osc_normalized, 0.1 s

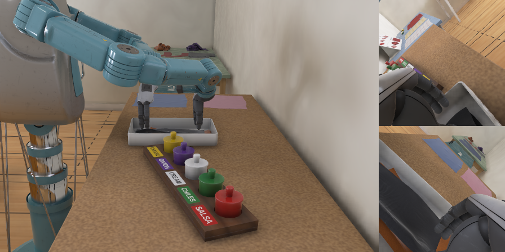R 537 -200 63, 0 0 -100, 18 98 0, 31, tips 15 24 124, 21 70 126, 4 70 125. L 354 -174 66, 0 0 -100, 15 99 0, 31, tips 15 -24 125, 21 -70 125, 4 -70 125. Base. Camera 228 -1358 458, 22 92 -32, 97 -22 3

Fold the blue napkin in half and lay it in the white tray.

[0.000, 0.006, 0.047, 0.000, 0.000, 0.000, 0.36, 0.000, 0.000, 0.000, 0.000, 0.000, 0.000, 0.000, 0.000, 0.000, 0.001, 0.006, 0.048, 0.000, 0.000, 0.000, 0.36, 0.000, 0.000, 0.000, 0.000, 0.000, 0.000, 0.000, 0.000, 0.000, 0.000, 0.000, 0.000]
